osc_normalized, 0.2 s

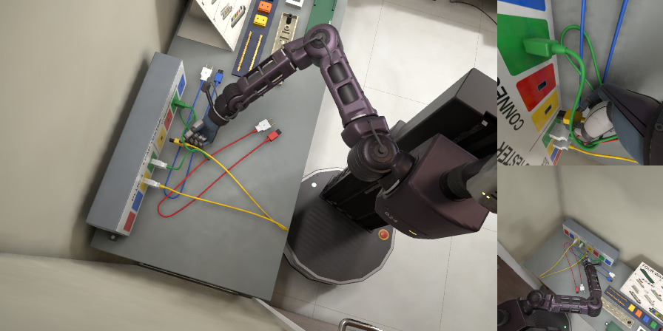R 252 -597 870, 96 -28 0, 0 -1 -100, 7, tips 12 26 104, 13 54 105, 5 37 53, -8 35 47, -18 35 43. Base. Camera 474 -284 1915, -26 -11 -96, -59 80 6

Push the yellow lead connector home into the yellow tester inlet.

[0.010, -0.010, -0.005, 0.010, -0.004, 0.001, 1.00, 0.000, 0.000, 0.000, 0.000, 0.000, 0.000, 0.000, 0.000, 0.000, 0.000, 0.000, 0.000, 0.000, 0.000, 0.000, 0.000, 0.000, 0.000]
